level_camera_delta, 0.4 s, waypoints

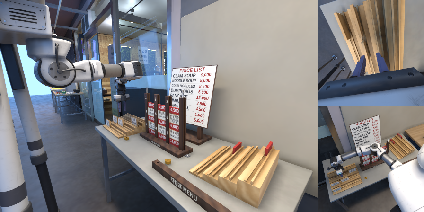R -288 239 1139, 0 100 1, 79 -1 61, 31. Base. Camera 391, 0 18 98, 100 1 0

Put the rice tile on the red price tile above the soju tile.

R501501501500500500500 B474490499
